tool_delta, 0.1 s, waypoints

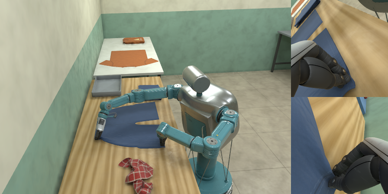R -351 1001 1327, -38 92 -5, -1 -6 -100, 0, tips 15 37 125, 22 51 126, 6 51 126. L 93 1003 1244, 0 100 1, 8 1 -100, 0, tips 14 -50 123, 22 -48 125, 5 -47 125. Base. Camera 1018, -1 46 89, 100 2 0

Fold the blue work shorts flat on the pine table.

R502499503500501500500t504534484i496478489m499490494 L500500498500500500500t505474487i497516492m500509495 B500500500
